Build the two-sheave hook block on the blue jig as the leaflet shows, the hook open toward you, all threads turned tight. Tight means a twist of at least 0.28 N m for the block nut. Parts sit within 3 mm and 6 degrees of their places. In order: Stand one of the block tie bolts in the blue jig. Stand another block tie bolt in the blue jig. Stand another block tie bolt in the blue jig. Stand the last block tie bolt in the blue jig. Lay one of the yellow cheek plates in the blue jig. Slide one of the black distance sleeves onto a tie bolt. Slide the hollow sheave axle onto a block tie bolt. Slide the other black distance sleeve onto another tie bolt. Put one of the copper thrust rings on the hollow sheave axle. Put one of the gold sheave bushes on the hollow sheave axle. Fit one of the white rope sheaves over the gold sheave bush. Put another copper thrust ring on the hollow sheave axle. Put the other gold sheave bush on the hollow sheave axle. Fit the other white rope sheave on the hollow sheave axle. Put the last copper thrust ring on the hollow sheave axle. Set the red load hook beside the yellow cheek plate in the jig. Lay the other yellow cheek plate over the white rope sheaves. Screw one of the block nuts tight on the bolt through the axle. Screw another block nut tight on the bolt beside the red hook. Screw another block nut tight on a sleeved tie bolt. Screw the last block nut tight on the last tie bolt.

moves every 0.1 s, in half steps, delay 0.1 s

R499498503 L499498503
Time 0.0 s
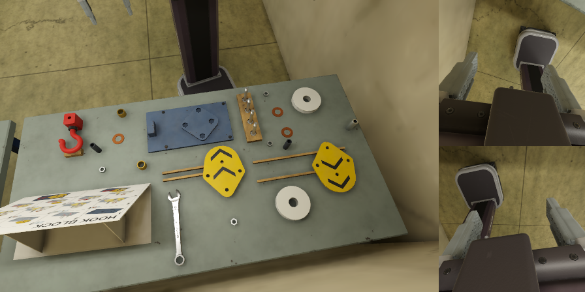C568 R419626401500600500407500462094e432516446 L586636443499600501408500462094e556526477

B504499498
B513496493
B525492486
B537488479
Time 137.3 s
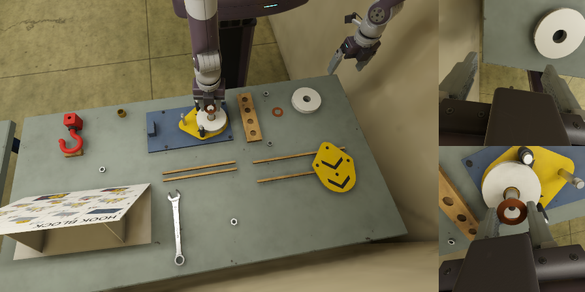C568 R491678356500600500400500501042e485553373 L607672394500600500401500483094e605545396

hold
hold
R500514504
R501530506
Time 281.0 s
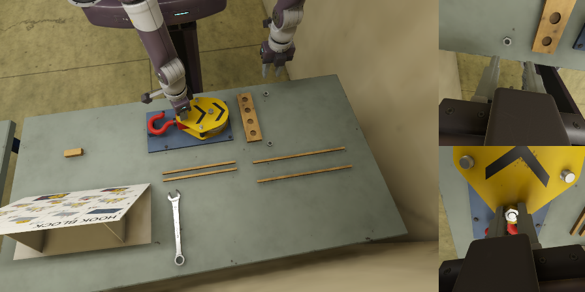C568 R466684352500600500537500407018e447562372 L542672388499600499401499484035e537545394

R498498501500618500500
R498498501500618500500
R498498501500616500500
R498498501500618500500
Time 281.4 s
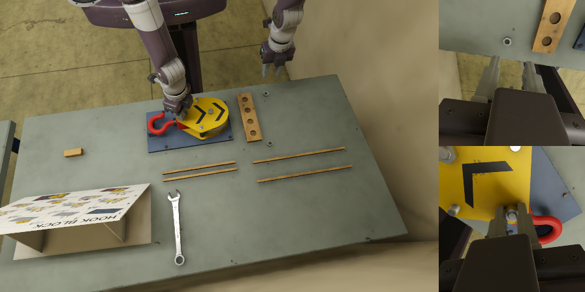C568 R466684352500600500454500411018e447563372 L542672388499600499401499484035e536545394

R498498501498618501500
R498498501498616501500
R498498501500616500500
R498498501500616500500
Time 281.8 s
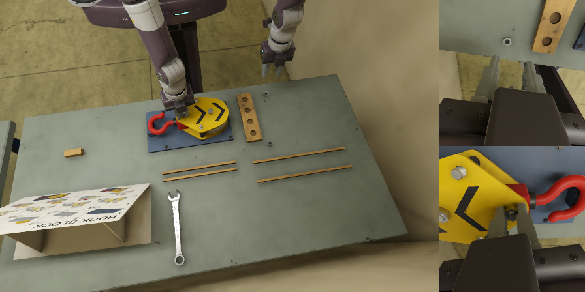C568 R466684352500600500402500478018e447563372 L542672388499600499401499484035e536545394

R498498501500616500500
R498498501500616500500
R496498502500618500500
R496498502500616500500
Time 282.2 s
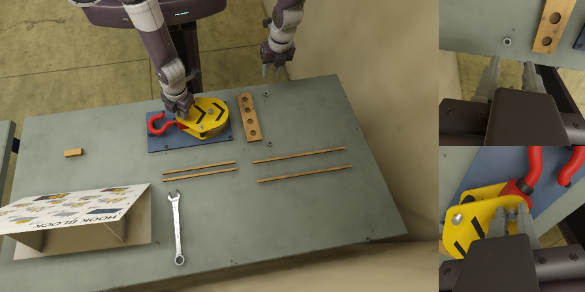C568 R466684352500600500427500568018e447563372 L542672388499600499401499484035e536545394

R496498502500616500500
R496498502500618500500
R496498502500610500500
R496498502500568500500
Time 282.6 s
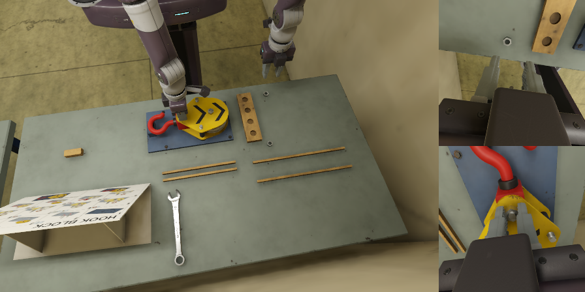C568 R466684352500600500504500600018e447563371 L542672388499600499401499484035e536545394

R496498502500526500500
hold
hold
R496498502500492500511
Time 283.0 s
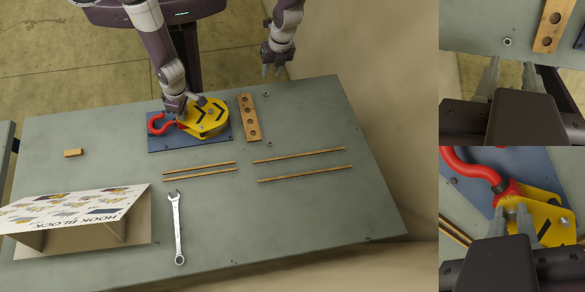C568 R466684352500600500524500597018e447563371 L542672388499600499401499484035e536545394

R496498502500478500500
R498498501500442500500
R499498503500406500500
R499498503500388500500
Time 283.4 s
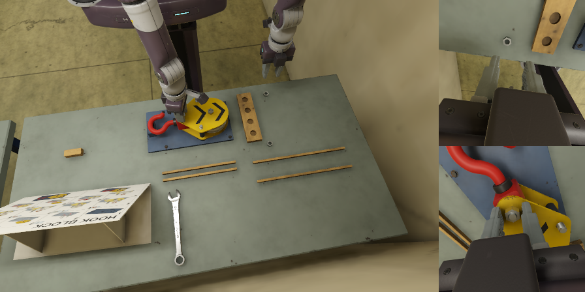C568 R466684352500600500495500600029e448563372 L542672388499600499401499484035e536545394

R498498501500382500500
R498498501500382500500
R498498501502382499500
R496498502502382499500
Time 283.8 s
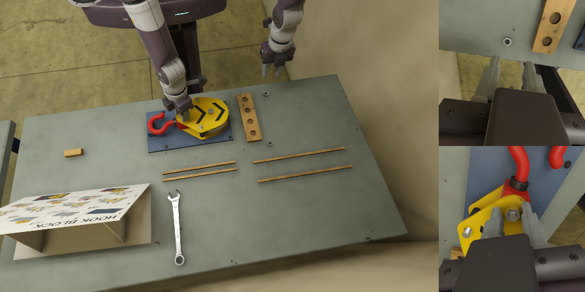C568 R466684352500600500428500569029e448562372 L542672388499600499401499484035e536545394

R496498502500384500500
R496498502500382500500
R499498503500384500500
R498500501500384500500
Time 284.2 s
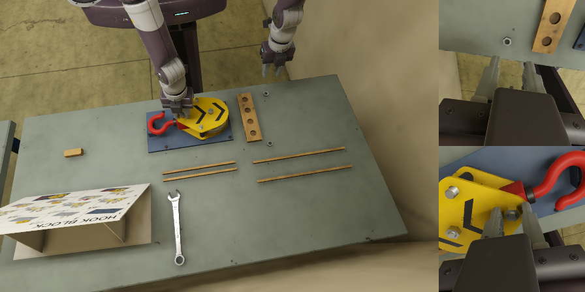C568 R466684352500600500402500479029e448562372 L542672388499600499401499484035e536545394

R498500501500384500500
R498498501502382499500
R496498502502384499500
R496498502500384500500
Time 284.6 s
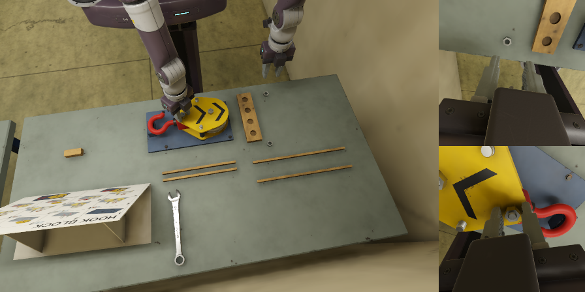C568 R466684352500600500452500412029e448562371 L542672388499600499401499484035e536545394

R498498501500382500500
R499498503500382500500
R499498503499382498500
R496498502499384498500
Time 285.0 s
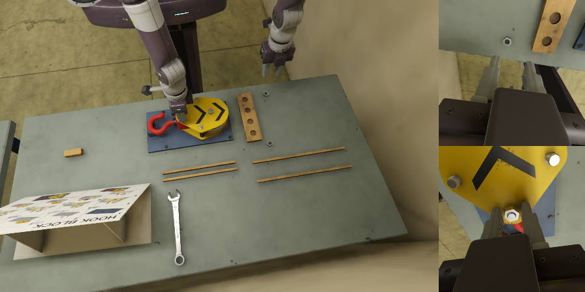C568 R466684352500600500535500406029e448562372 L542672388499600499401499484035e536545394

R496500502500384500500
R498500501500384500500
R498498501500384500500
R498498501500382500500
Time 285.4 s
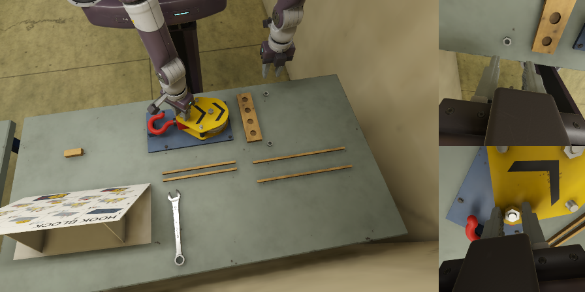C568 R466684352500600500594500465029e448562371 L542672388499600499401499484035e536545394

R498498501500390500500
R496498502499430498500
R496498502501474497500
hold
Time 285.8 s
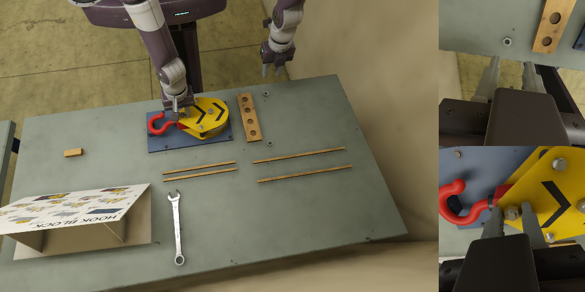C568 R466684352500600500596500528029e448562371 L542672388499600499401499484035e536545394

R498498501500500500500
hold
hold
R499498503500508500471
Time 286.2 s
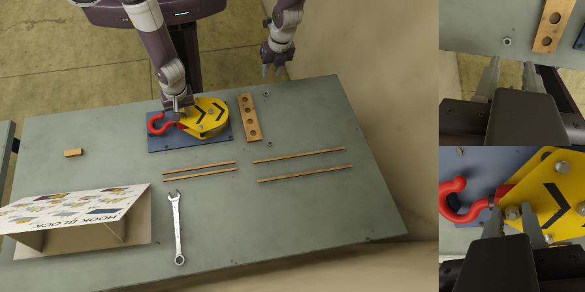C568 R466684352500600500596500528029e448562371 L542672388499600499401499484035e536545394

R498500501500520500500
R498500501500556500500
R498500501500592500500
R498500501498610501500
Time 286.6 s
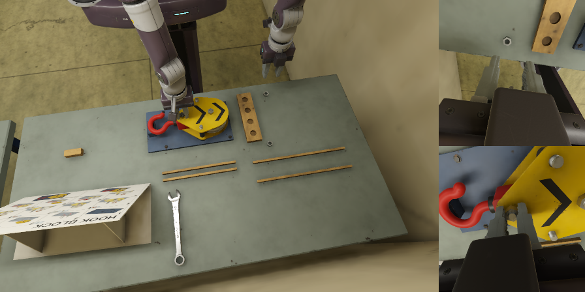C568 R466684352500600500600500500018e448562371 L542672388499600499401499484035e536545394

R498500501498614501500
R498500501500612500500
R498500501500612500500
R498500501500612500500
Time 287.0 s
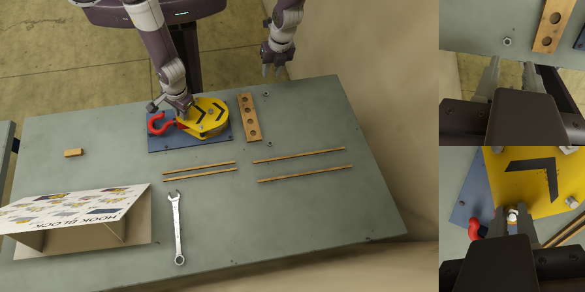C568 R466684352500600500574500433018e448562371 L542672388499600499401499484035e536545394

R498500501500614500500
R498500501500614500500
R498500501498614501500
R496500502498612501500
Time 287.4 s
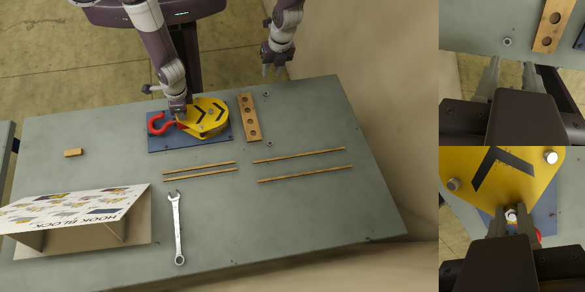C568 R466684352500600500500500400018e448562371 L542672388499600499401499484035e536545394

R496500502500612500500
R498500501500614500500
R498500501500612500500
R496500502500612500500
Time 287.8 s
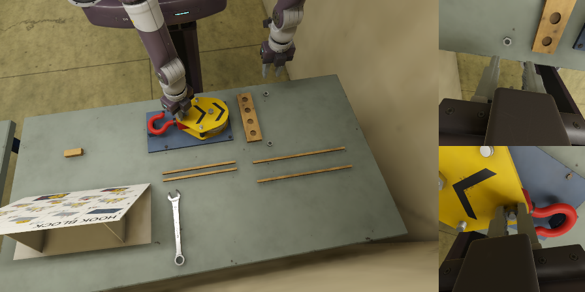C568 R466684352500600500419500441018e448562371 L542672388499600499401499484035e536545394

R496500502500614500500
R498500501500614500500
R498500501500614500500
R498500501500614500500
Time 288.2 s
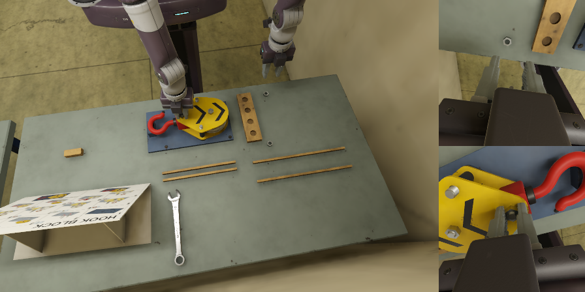C568 R466684352500600500401500510018e448562371 L542672388499600499401499484035e536545394

R498500501500614500500
R498500501500614500500
R498500501500608500500 L498498501
R498500501500570500500
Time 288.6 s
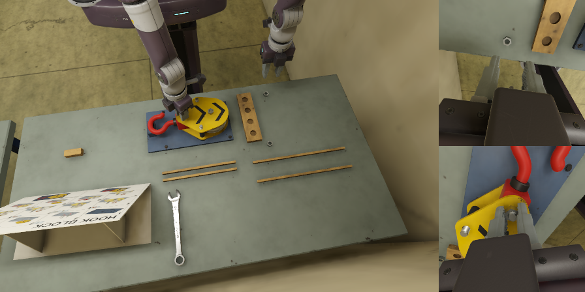C568 R466684352500600500448500585018e448562371 L542672388499600499401499484035e537545394

R498500501500528500500
R498500501500510500500
hold
hold
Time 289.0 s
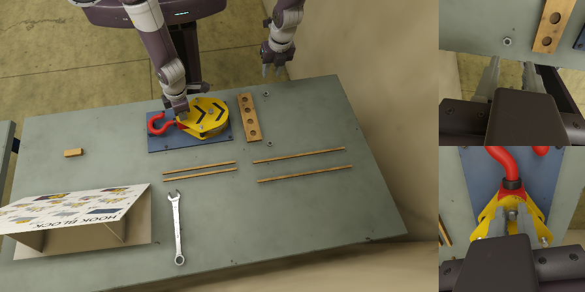C568 R466684352500600500465500594018e448563371 L542672388499600499401499484035e537545394

R498500501500506500517
hold
hold
hold
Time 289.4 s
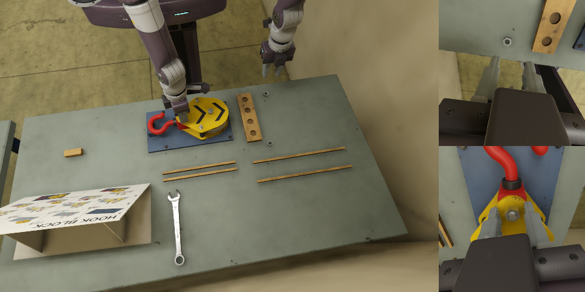C568 R466685352500600500467500594035e448563371 L542672388499600499401499484035e536545394

hold
hold
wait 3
Le503502496
hold
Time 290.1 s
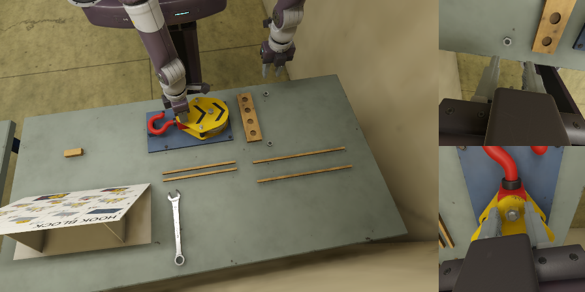C568 R466685352500600500467500595035e448563371 L542672388499600499401499484035e537545394

Le514498484
Le516498483
L496498502
Le518498482
Le518498482
R496494502500498500500 L499500498500498500500
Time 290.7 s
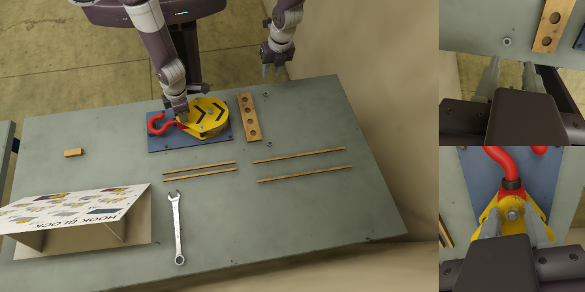C568 R466685352500600500467500595035e448563371 L542672388499600499401499484035e537545394

R490482503500496500500 L498508483500492500500
R479470504500492500500 L499516462500484500500
R460470505500484500500 L501528436499474498500
R445476507500476500500 L502534425499468498500
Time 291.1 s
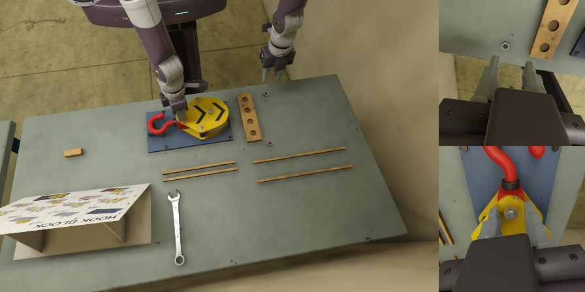C568 R464681353500600500464500593035e446559372 L542674384499600500402499478035e537547390

R452486507500480500500 L500528437500474500500
R467494506500486500500 L501518462498484501500
R474498506500488500500 L501514475498488501500
R474496506500490500500 L499512476498488501500
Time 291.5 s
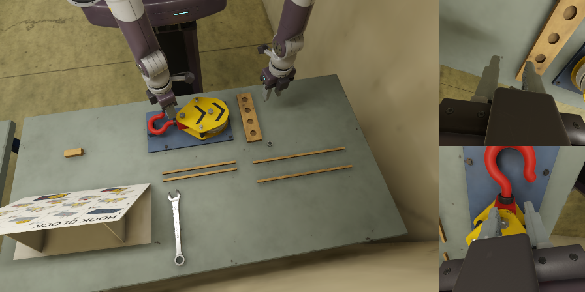C568 R455678353500600500451500587035e440555371 L543680371500600500408500460035e536554379

R473496505501490502500 L497510472498488501500
R475496504501490502500 L497510472497488499500
R470496502500488500500 L499512467497486499500
R443494507500476500500 L502524443500478500500
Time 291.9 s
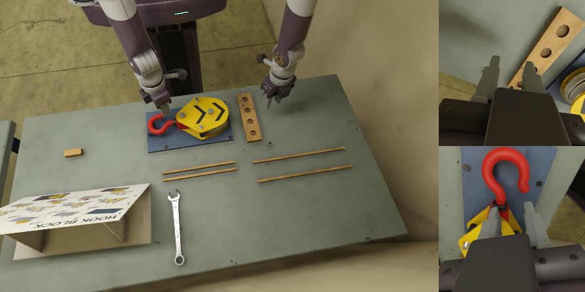C568 R451678354500600500445500584035e438554370 L543683365500600500412500453035e535557377

R412492511500462500500 L504538415500466500500
R398492511500454500500 L502542407498462501500
R395492513500454500500e426488495 L502538411497464499500e493534481
R395492513500454500500e416492511 L502532425497468499500e489554470
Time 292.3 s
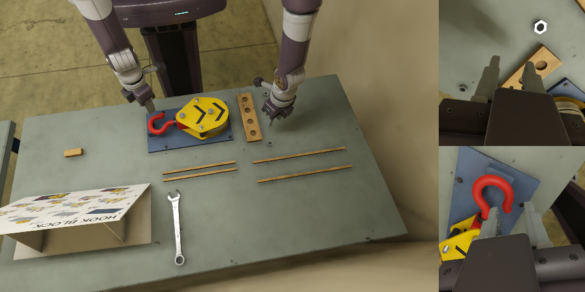C568 R432676356500600500423500564035e424550368 L544691347499600500426500432035e532570368

R395490515500454500500e412494525 L501526441500474500500e492548475
R395488513503452501500e412494526 L501518457498482501500e494528488
R396490512503454501500e414494521 L502512472497488499500
R396490512500454500500e418494515 L500506487
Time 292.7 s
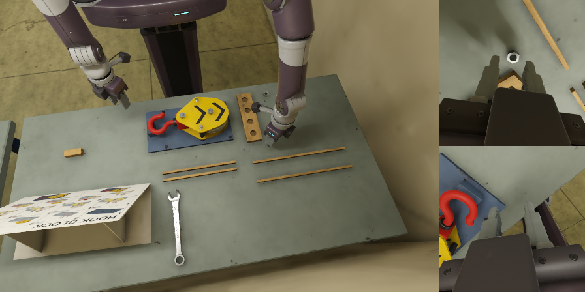C568 R410674358500600500406500535035e406549372 L545697336499600500439499421035e530578364

R396492512500454500500e420494514
R403492511500456500500e428496512
R409492510499460503500e436498510
R422494510499466503500e445498507
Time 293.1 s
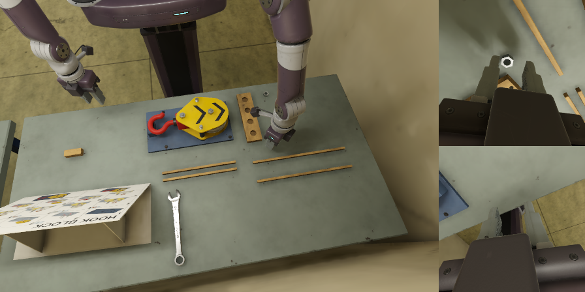C568 R389673360501600500400501503035e390547375 L545697334500600500440500420035e530578364

R439496508501474502500 L501498502
R455496505501482502500
R471496506501488502500
R484498504
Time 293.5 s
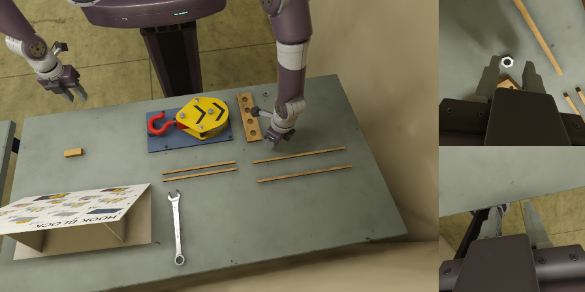C568 R378672361501600500401501487035e384547376 L545697334500600499440499420035e530578364

hold
hold
hold
Re497496490 L498506505
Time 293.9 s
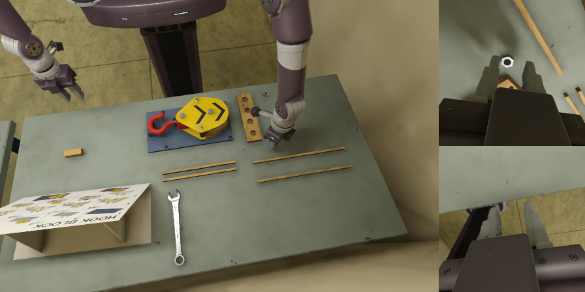C568 R376672361500600500401500484035e383547377 L545697334500600499440499420035e530578364

L496514509
L495522512
L494526514
L496524511
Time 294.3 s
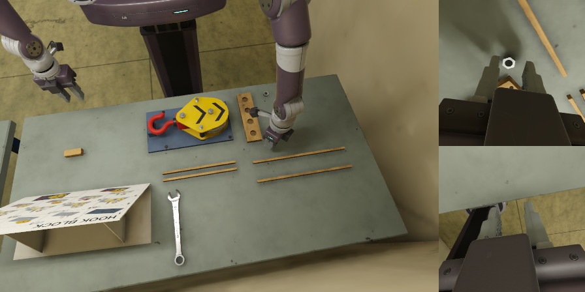C568 R376672361500600500401500484035e382547375 L544701336500600500440500420035e531581364

L498522505
L499514503
L499508503
L501504502
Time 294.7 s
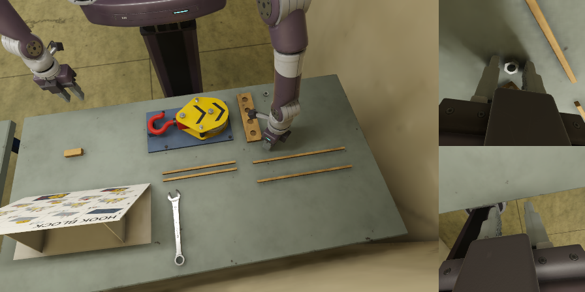C568 R376672361500600500401500484035e382547375 L544705337500600499440500420035e531585363

hold
hold
hold
L499498503500500500465
hold
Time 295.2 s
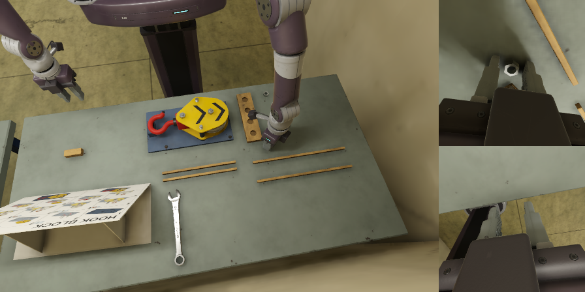C568 R376672361500600500401500484035e382547375 L544706337500600499440499420035e531585364

hold
hold
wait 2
L498482501
L494464501500496500500
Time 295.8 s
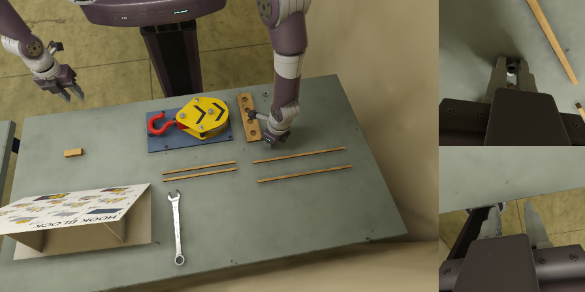C568 R376672361500600500401500484035e382547375 L544706337500600500440500420018e531584364

L479444504500486500500
R499498503 L459434507500472500500
L435440508501454502500
L415454509501438502500
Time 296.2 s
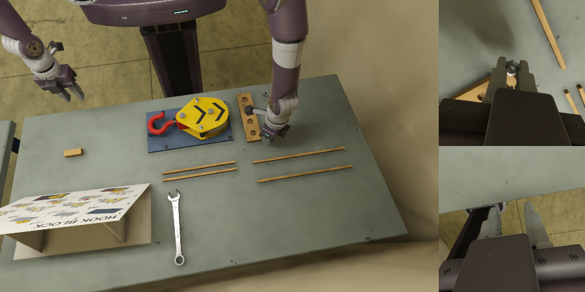C568 R376672361500600500401500484035e382547375 L540696337501600499449499414018e527574364

L403464509501430502500
L399470509499428503500
L402472509499428503500
L403472511500428504500
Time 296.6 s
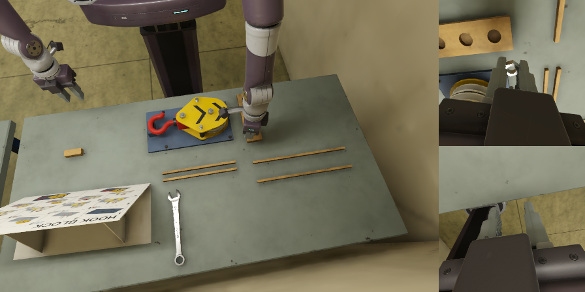C568 R376672361500600500401500484035e382547375 L518687339501600499501499400018e510562362

L402472509500428504500
L402472509501428502500
L409474510501432502500
L417476508499440503500
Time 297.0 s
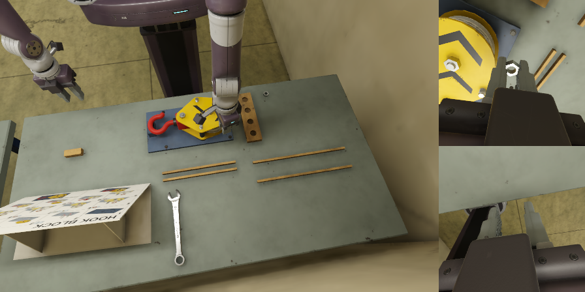C568 R376672361500600500401500484035e382547375 L498681341501600499551499414018e495556362

L430480508499450503500
L445482507501458502500
L462488506501470502500
L477492503501480502500
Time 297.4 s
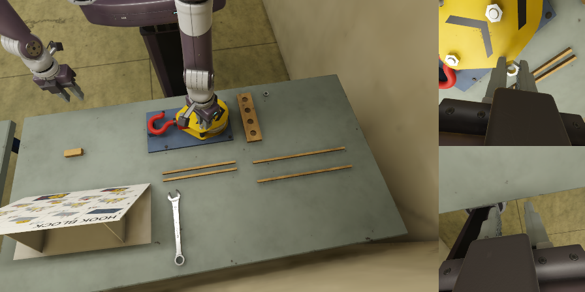C568 R376672361500600500401500484035e382547375 L486677342500600499576499435018e488554364

L487496502
hold
L501498502498500501500
hold
